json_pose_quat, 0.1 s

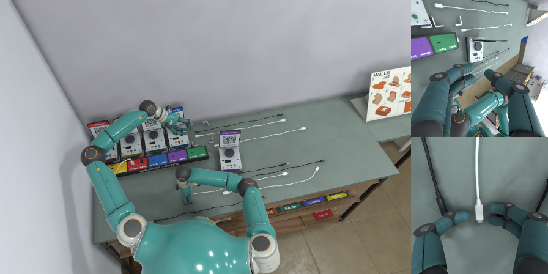R 384 122 -2, 0 -1 -100, -93 -36 0, 28, tips 0 -23 128, 12 21 130, -12 22 130. L 590 140 296, 18 -66 -73, 13 -72 68, 17, tips 0 18 146, 12 -17 147, -12 -17 147. Base. Camera -236 -95 1388, 59 10 -80, 16 -99 -1
{"right": {"position": [0.384, 0.122, -0.002], "rotation": [0.003, 0.824, -0.566, 0.002], "gripper": 0.028, "thumb": [0.000, -0.023, 0.128], "index": [0.012, 0.021, 0.130], "middle": [-0.012, 0.022, 0.130]}, "left": {"position": [0.590, 0.140, 0.296], "rotation": [0.362, 0.926, 0.091, 0.060], "gripper": 0.017, "thumb": [0.000, 0.018, 0.146], "index": [0.012, -0.017, 0.147], "middle": [-0.012, -0.017, 0.147]}, "base": [0.000, 0.000, 0.000]}

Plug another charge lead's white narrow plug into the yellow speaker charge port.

{"right": {"position": [0.385, 0.121, -0.004], "rotation": [0.004, 0.824, -0.566, 0.002], "gripper": 0.020, "thumb": [0.000, -0.019, 0.128], "index": [0.012, 0.017, 0.129], "middle": [-0.012, 0.019, 0.129]}, "left": {"position": [0.590, 0.140, 0.295], "gripper": 0.018, "middle": [-0.012, -0.017, 0.146]}}
